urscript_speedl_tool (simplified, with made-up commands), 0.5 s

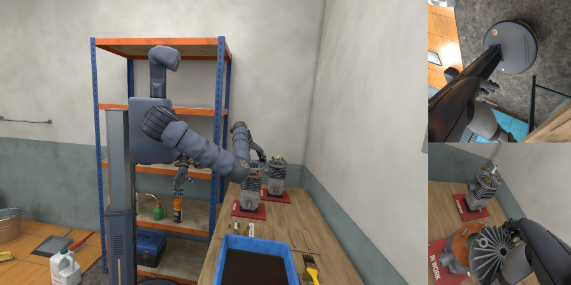R 222 304 1089, 0 100 1, 90 0 43, 96, tips 16 -18 121, 22 111 121, 4 111 124, -12 108 122, -28 103 103. L -133 484 1115, 42 40 -81, 60 -80 -9, 96, tips 15 12 123, 21 -106 124, 4 -106 125, -13 -107 122, -28 -104 102. Base. Camera 602, 1 18 98, 100 -5 0

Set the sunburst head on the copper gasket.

right: speedl(in_tool([0.069, 0.051, 0.024, -0.02, 0.00, -0.02]), a=5)
right: rq_move(0)
right: set_thumb([0.000, 0.000, 0.000])
right: set_index([-0.003, -0.003, 0.001])
right: set_middle([0.003, 0.001, 0.001])
right: set_ring([0.000, 0.000, 0.000])
right: set_little([0.000, 0.000, 0.000])
left: speedl(in_tool([0.000, 0.000, 0.000, 0.00, 0.00, 0.00]), a=5)
left: rq_move(0)
left: set_thumb([0.000, 0.000, 0.000])
left: set_index([0.000, 0.000, 0.000])
left: set_middle([0.000, 0.000, 0.000])
left: set_ring([0.000, 0.000, 0.000])
left: set_little([0.000, 0.000, 0.000])
set_base([0.000, 0.000, 0.000])
